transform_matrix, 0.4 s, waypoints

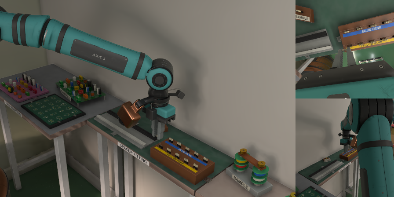R 912 22 86, -1 0 -100, 75 -66 -1, 14. Base. Camera 959 -1019 764, -7 88 -46, 100 8 1
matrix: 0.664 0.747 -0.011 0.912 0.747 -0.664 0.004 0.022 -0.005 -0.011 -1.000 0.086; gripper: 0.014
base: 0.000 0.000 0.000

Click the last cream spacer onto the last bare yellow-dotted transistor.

matrix: 0.665 0.747 0.003 0.923 0.747 -0.665 0.000 0.009 0.002 0.002 -1.000 0.078; gripper: 0.008
